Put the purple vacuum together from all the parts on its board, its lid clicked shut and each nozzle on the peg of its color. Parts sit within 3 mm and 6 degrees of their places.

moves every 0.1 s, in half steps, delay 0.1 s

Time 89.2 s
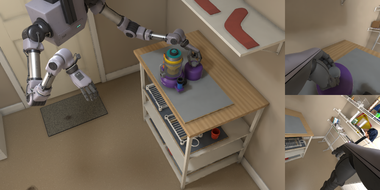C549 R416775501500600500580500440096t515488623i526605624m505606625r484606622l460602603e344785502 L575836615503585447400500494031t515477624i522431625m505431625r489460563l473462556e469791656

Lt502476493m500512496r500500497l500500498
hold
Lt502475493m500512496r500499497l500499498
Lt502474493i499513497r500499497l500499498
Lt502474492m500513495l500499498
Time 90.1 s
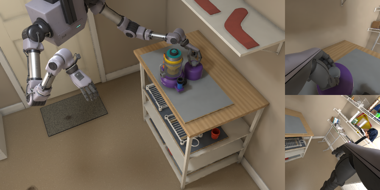C549 R416775501500600500580500440096t515488623i526605624m505606625r484606622l460602603e344785502 L576833614503585447400500494031t514477624i522432626m505431625r488458556l472461551e469791656

L518426460500486500500t503470491i499515496m500515495
L523416451500482500500t504470490i499515495
L525414447500482500500
L524414444500482500500t503472491m500514495
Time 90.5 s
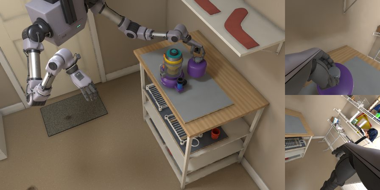C549 R416775501500600500580500440096t515488623i526605624m505606625r484606622l460602603e344785502 L580817605509585448401500483031t514477624i522432625m505431625r488457555l472460551e472788649

L518412442500480500500
L508412443500482500500i499514496
L496414442500484500500
L481416443500486500500
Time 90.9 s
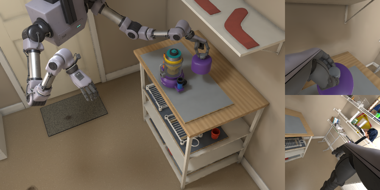C549 R416775501500600500580500440096t515488623i526605624m505606625r484606622l460602603e344785502 L583798593516585449405500469031t514477624i522432625m505431625r488457555l472460551e475779635

L466420443500488500500
L451426446500490500500
L441430447500492500500
L432436451500494500500
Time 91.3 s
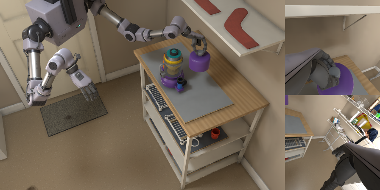C549 R416775501500600500580500440096t515488623i526605624m505606625r484606622l460602603e344785502 L576783583520585451408500462031t514477624i522432625m505431625r488457555l472460551e473775624

L428442457500496500500
L420442464500496500500
L415444472501494502500
L413448491501490502500
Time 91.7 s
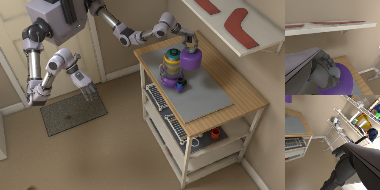C549 R416775501500600500580500440096t515488623i526605624m505606625r484606622l460602603e344785502 L558768573523584452410500456031t514477624i522432625m505431625r488457555l472460551e466776614

L417456516501486502500
L432472551501480502500
L450490580501476502500t504473491
L463502596501476502500
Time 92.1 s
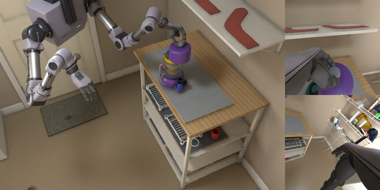C549 R416775501500600500580500440096t515488623i526605624m505606625r484606622l460602603e344785502 L542760579529585455417500445031t514477624i522432625m505431625r488457555l472460551e458779608

L472512598503478501500
L481530580503482501500
L489548554501488502500t503471491
L495550527500494500500
